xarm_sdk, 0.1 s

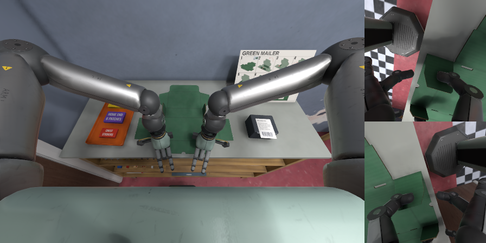R 345 -90 865, -7 8 -99, -97 22 9, 42, tips 0 -31 129, 23 103 129, 0 29 131, -23 103 129. L 351 85 862, -8 -6 -100, 98 20 -9, 43, tips 0 31 129, 23 -102 129, 0 -29 131, -23 -103 129. Base. Head 0 57. Camera 124 0 1464, 54 0 -84, 0 -100 0
right.set_servo_cartesian([345.2, -89.7, 865.2, 174.7, 3.6, -103.3])
right.set_gripper_position(285)
right.move_thumb(0.0, -30.9, 128.9)
right.move_index(23.0, 102.6, 129.2)
right.move_middle(0.0, 29.1, 130.8)
right.move_ring(-23.0, 102.6, 129.2)
left.set_servo_cartesian([350.9, 85.2, 862.4, -175.0, 2.7, 101.8])
left.set_gripper_position(289)
left.move_thumb(0.0, 31.4, 129.2)
left.move_index(23.0, -102.4, 128.9)
left.move_middle(0.0, -29.2, 131.0)
left.move_ring(-23.0, -102.8, 129.0)
base.move(0.0, 0.0, 0.0)
head.move(0.0, 56.9)

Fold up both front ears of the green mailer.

right.set_servo_cartesian([347.3, -99.9, 869.5, 174.8, 1.5, -110.8])
right.set_gripper_position(289)
right.move_thumb(0.0, -31.2, 128.6)
right.move_index(23.0, 102.8, 128.6)
right.move_middle(0.0, 28.6, 130.7)
right.move_ring(-23.0, 102.8, 128.6)
left.set_servo_cartesian([353.0, 95.5, 866.7, -175.0, 0.6, 109.3])
left.set_gripper_position(284)
left.move_thumb(0.0, 30.4, 129.2)
left.move_index(23.0, -102.3, 129.2)
left.move_middle(0.0, -29.8, 130.8)
left.move_ring(-23.0, -102.8, 128.7)
